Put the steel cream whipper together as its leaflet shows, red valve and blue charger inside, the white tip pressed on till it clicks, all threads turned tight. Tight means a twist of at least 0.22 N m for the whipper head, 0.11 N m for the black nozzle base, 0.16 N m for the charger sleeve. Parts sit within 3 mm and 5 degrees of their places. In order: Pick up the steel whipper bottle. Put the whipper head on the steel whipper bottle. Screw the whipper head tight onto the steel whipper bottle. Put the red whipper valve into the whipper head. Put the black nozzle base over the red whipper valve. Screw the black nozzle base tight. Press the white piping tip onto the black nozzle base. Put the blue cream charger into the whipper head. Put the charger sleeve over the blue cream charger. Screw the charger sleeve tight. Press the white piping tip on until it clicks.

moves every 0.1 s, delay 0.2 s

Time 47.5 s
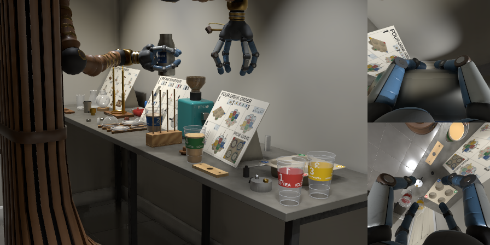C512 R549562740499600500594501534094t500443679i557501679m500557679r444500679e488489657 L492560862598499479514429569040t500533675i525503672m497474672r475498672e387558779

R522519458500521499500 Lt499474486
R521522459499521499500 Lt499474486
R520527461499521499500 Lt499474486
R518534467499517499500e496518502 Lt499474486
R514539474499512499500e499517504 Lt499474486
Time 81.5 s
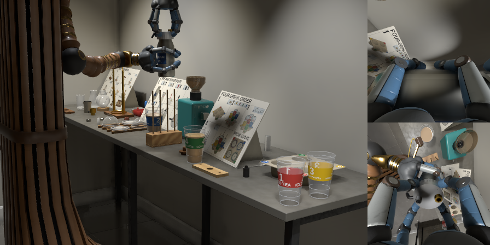C512 R477532865501600499585498448070t500454679i545500678m500544677r456500678e527458775 L491561862598498479513429569039t500533675i525502673m497474672r475498672e387558778

R497498501501499501500t500499500i501500500m500501500r499500500 Lt499475487
R498492501t500498499i501500499m500501499r499500499 Lt499475487
R498484500501498500500t500496500i503500500m500502500r497500500 Lt499475487
R498482500501485500500t500493500i508500500m500507500r491500500 Lt499475487
R498486500500466500500i507500500m500508501e500502501 Lt499475487
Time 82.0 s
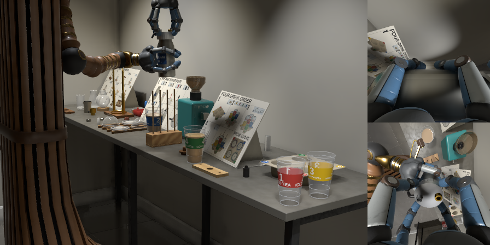C512 R477529865501600500586499449078t500451678i549500679m500548678r453500678e527457775 L491561862598497479513429570039t500533675i525502673m497474673r475498672e387558778

R498492500499455500500t500496500r494500501e501505501 Lt499475487
R498497500499453500500e501506501 Lt499475487
R499500500500453500500t500499500 Lt499475487
R498499500500453500500 Lt499475487
R498499500500453500500e500509503 Lt499475487
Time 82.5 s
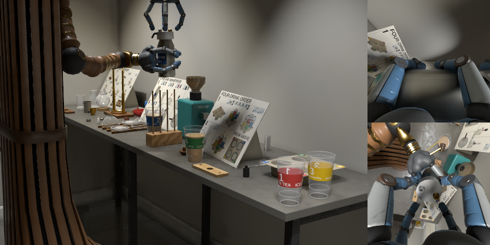C512 R477525865500600500599500516091t500445679i555500679m500555678r444500679e527458775 L491561862598497479513429570039t500533675i525502673m497474673r475498672e387557778

R498499501500454499500 Lt499475487
R498499500500454499500 Lt499475487
R497500500499453500500e500509503 Lt499475487
R498500500499453500500 Lt499475487
R498499501500454499500e500506502 Lt499475487
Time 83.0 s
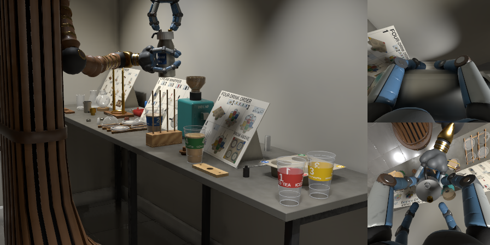C512 R477525865500600500549500587091t500444679i555500679m500555679r444500679e528463775 L491561862598497479513429570039t500533675i525502673m497474673r475498672e387557778

R498499501500454500500 Lt499475487
R498499500500453500500e500506501 Lt499475487
R498499500500453499500 Lt499475487
R498501500500454499500e500507502 Lt499475487
R497505500500454500500 Lt499475487
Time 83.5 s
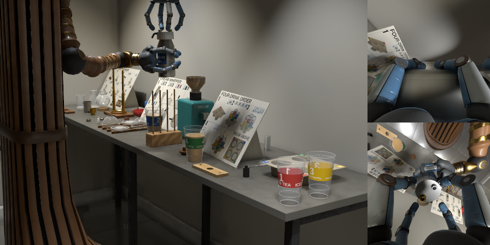C512 R477525865500600500462500593091t500444679i555500679m500555679r444500679e528467776 L491561862598497479513429570039t500533675i525502673m497474673r475498672e387558778

R498508500500459500500e500510501 Lt499475487
R498512500500477499500e500507500 Lt499475487
R498514500t500503500i497500500m500497500r504500500 Lt499475487
R498511500500500500500t500505500i496500500m500496500r505500500 Lt499475487
R498504500500500500500i496500500m500496500r505500500 Lt499475487
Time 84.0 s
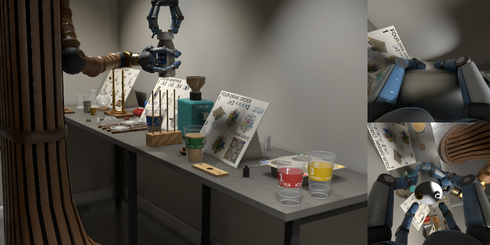C512 R477530865500600500414500551091t500444679i555500679m500555679r445500679e528471776 L491562862598497479513429570039t500533675i525502673m497474673r475498672e387557778

Rt500504500i496500500m500496500r505500500 Lt499475487
R498500500t500504500i496500500m500496500r505500500 Lt499475487
Rt500504500i496500500m500496500r505500500 Lt499475487
Rt500501500i496500500m500496500r505500500 Lt499475487
Rt500499500i496500500m500496500r500499500 Lt499475487
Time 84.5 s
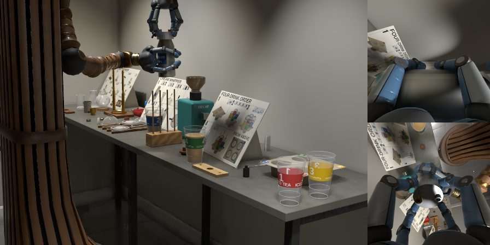C512 R477532865500600500414500551079t500451679i550500679m500549678r452500679e528473776 L491561862598497479513429570039t500533675i525502673m497474673r475498672e387558778

Ri496500500m500496500 Lt499475487
Ri501500500m500496500r499500499 Lt499475487
Rt500502500i498500500m500499500r504500499 Lt499475487
Rt500513496i483500494m500484494r519500494 Lt499475487
Rt500522492i469500487m500471487r533500487 Lt499475487
R498499500500514500500t500527489i462500482m500463482r539500482 Lt499475487
R498499500500533500500 Lt499475487
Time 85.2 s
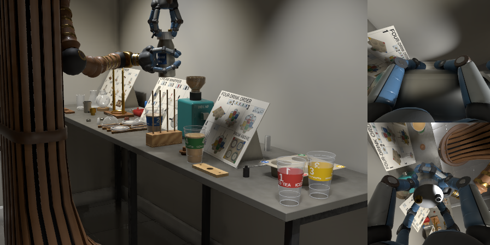C512 R477532865500600500414500551072t500452679i546500678m500544678r454500679e528473776 L491561862598497479513429570039t500533675i525502673m497474673r475498672e387558778

R498499500500543500500i464501483m500465483e500497500 Lt499475487
R498499500500546500500 Lt499475487
R498499500500547500500e500497500 Lt499475487
R498499500500546501500r537500483 Lt499475487
R498499499499546501500e500497500 Lt499475487
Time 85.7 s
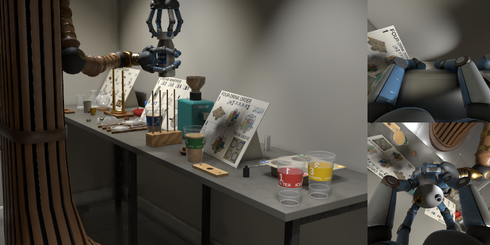C512 R477532865501600501465500594070t500454678i545500678m500544678r455500678e528472776 L491561862598497479513430570039t500533675i525502673m497474673r475498672e387557778

R497499499499546501500 Lt499475487
R497499500499546501500e500495500 Lt499475487
R497499500499546502500 Lt499475487
R497498500499547502500m499466484 Lt499475487
R497498499499543502500e500497500 Lt499475487
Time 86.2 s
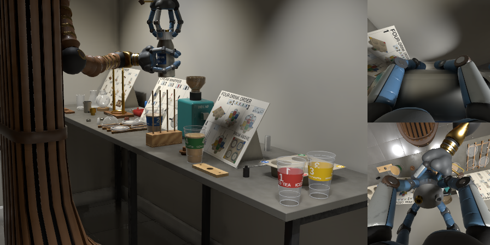C512 R477532865502600501550498587070t500454678i545500678m501544677r455500678e528470776 L491561862598497480513430570039t500533675i525502673m497474673r475498672e387557778

R497499499499532502500 Lt499475487
R496499500499522502500 Lt499475487
R496499500500518503500 Lt499475487
R496498500500517503500 Lt499475487
R497498500500517503500 Lt499475487
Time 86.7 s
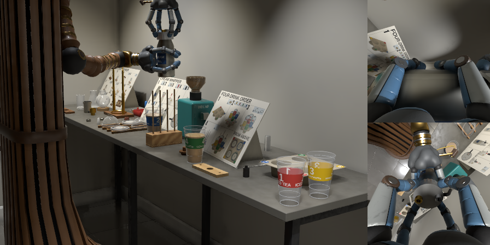C512 R477532865503600500591497540070t500454678i545500678m500544677r455500678e528468776 L491561862598498480513429570039t500533675i525502673m497474673r475498672e387557778

R497499500500518503500 Lt499475487
R496499500500518503500e500499499 Lt499475487
R496498500500517503500i464502483m498466485 Lt499475487
R496498500500517503500 Lt499475487
R496498500500518503500 Lt499475487
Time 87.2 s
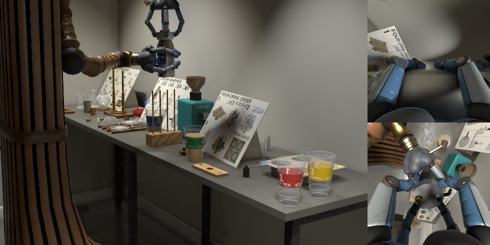C512 R477532865503600500600497508071t500454678i545500678m500544677r455500678e528467776 L491561862598498479513429569039t500533675i525502673m497474673r475498672e387557778

R496498500500518503500 Lt499475487
R496499501500517503500 Lt499475487
R496499501501517503500 Lt499475487
R496498501501518503500e501502497 Lt499475487
R496498500501518503500e501499496 Lt499475487
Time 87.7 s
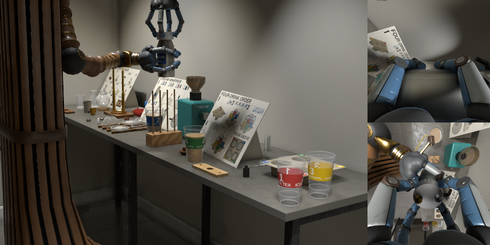C512 R477532865503600499597497474070t500454678i545500678m500544677r455500678e528466776 L491561862598498479513429569039t500533675i525502673m497474673r475498672e387557778

R496498500501517503500 Lt499475487
R496498500501517503500 Lt499475487
R496498501501515503500 Lt499475487
R496498501501508503500 Lt499475487
Lt499475487
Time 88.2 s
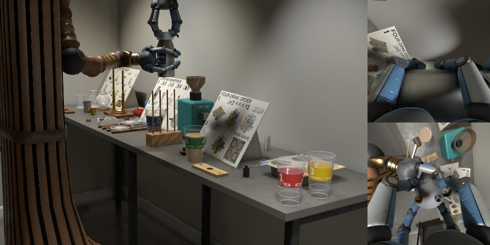C512 R477532865503600499582497443071t500454678i545500678m500544677r455500678e528465776 L491561862598498479513429569039t500533675i525502673m497474673r475498672e387558778

R496498501502500502500 Lt499475486
Lt499475486
Lt499475487
R498499500500500500500 Lt499475487
Rt500525489m499467486r537501482 Lt499475487
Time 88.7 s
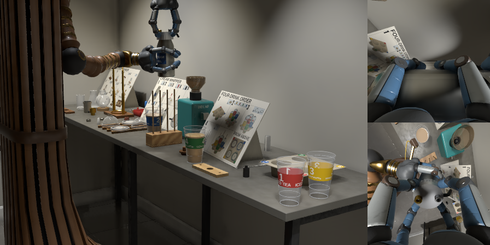C512 R477532865503600499579497439071t500454678i545500678m500544677r455500678e528465776 L491561862598498479513429569039t500532674i525502673m497474672r475498672e387558778

Lt499475486
Lt499475486
R498499500500500500500 Lt499475487
Lt499475487
R498499500 Lt499475487
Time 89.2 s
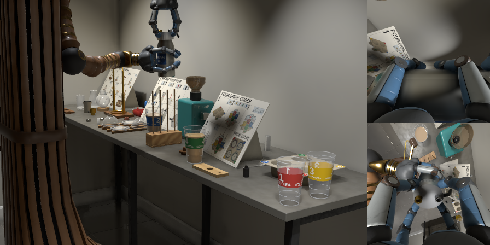C512 R478532865505600498579495439070t500454678i545500678m500544677r455500678e527464777 L491561862598498479513429569039t500532674i525502673m497474673r475498672e387558778

Lt499475486
Rt500521491i469501487m499470488r533501486 Lt499475486
R497499500502499503500t500509497i486501496m500487496r514501495 Lt499475487
R496498501503499505500t500499500i500500501m500500501r500500501 Lt499475487
R496498501502499504500t500499500i501500500m500501500r499500500 Lt499475487
R497498501t500498500i501500500m500501500r499500500 Lt499475487
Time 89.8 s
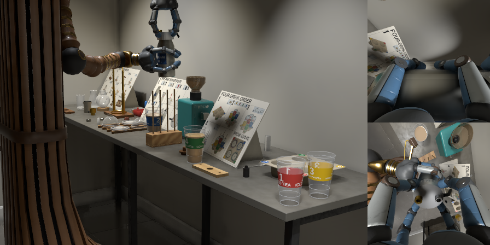C512 R478532865504600498579495439071t500454678i545501678m500544677r454500678e528464777 L491561862598498479513429569039t500532674i525502673m497474673r475497672e387558778

R497491501t500498500i501499499m500501499r498500499 Lt499475487
R497483500500498501500t500496500i504499500m500503500r496500500 Lt499475487
R498482500500486501500t500494500i508499500m500508500r492500500 Lt499475487
R498487500500470500500e500499500 Lt499475487
R498493500500461500500t500496500e500500500 Lt499475487
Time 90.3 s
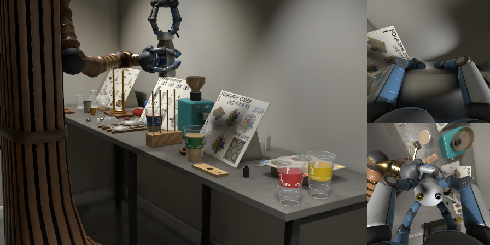C512 R477528865500600500581499441079t500450678i548500678m500548678r451500679e528464776 L491561862598497479512429570039t500533675i525502673m497474673r475498672e387558778

R498497500500459500500 Lt499475487
R499499500500459500500 Lt499475487
R498499500500459500500 Lt499475487
R498499501500459499500e499505504 Lt499475487
R498500501499459499500 Lt499475487
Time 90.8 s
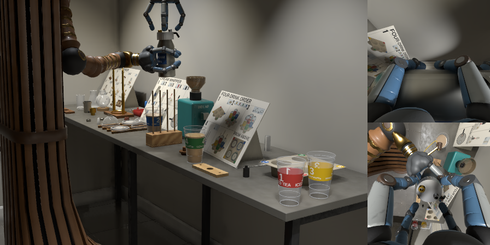C512 R477525865500600500599500513092t500444678i555500679m500556678r444500679e528467776 L491561862598497479513429570039t500533675i525502673m497474673r475498672e387558778

R498503500499459500500e500507502 Lt499475487
R498507500500460500500 Lt499475487
R498511500500473500500 Lt499475487
R498515500500490500500t500501500i499500500r502500500 Lt499475487
R498512500t500504500i495500500m500496500r505500500 Lt499475487
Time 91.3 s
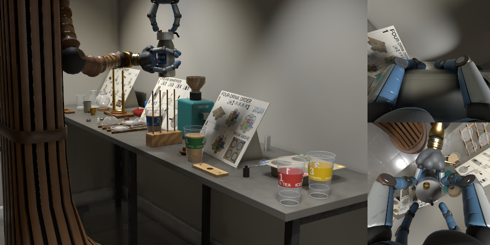C512 R477526865500600500567500574092t500444678i555500679m500556678r444500679e528469776 L491561862598497479513429570039t500533675i525502673m497474673r475498672e387557778

R498507500 Lt499475487
R498503500500500499500t500504500i495500500r505500500 Lt499475487
Rt500504500i495500500m500496500r505500500 Lt499475487
Rt500504500i495500500r505500500 Lt499475487
Rt500504500i495500500m500496500r505500500 Lt499475487
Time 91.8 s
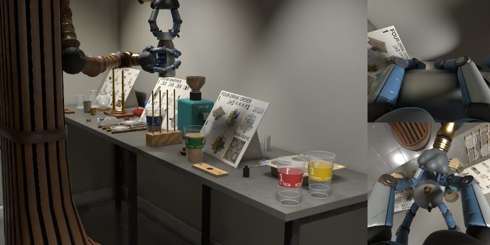C512 R477532865500600500560500580085t500448678i551500679m500552678r449500679e528473776 L491561862598497479513429570039t500533675i525502673m497474673r475498672e387557778

Rt500504501i495500501m500496501r499500500 Lt499475487
Rt500504501i495500501 Lt499475487
Rt500499501i501500500m500496501 Lt499475487
Rt500507497i488500495m501489496r514500496 Lt499475487
Rt500518493i474500489m501475490r529500490 Lt499475487
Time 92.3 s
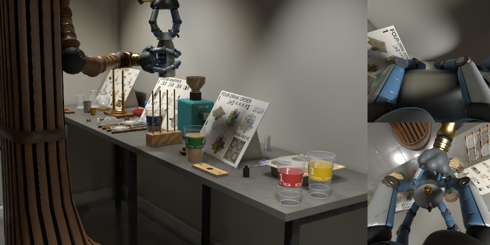C512 R477532865500600500560500580075t500454680i545500680m499548679r450500679e528473776 L491561862598497479513430570039t500533675i525502673m497474673r475498672e387557778

Rt500527487i462500481m501463482r540500482 Lt499475487
Rt500526488 Lt499475487
Lt499475487
R498499499t500525489r537499483 Lt499475487
Lt499475487
Lt499475487
Lt499475487
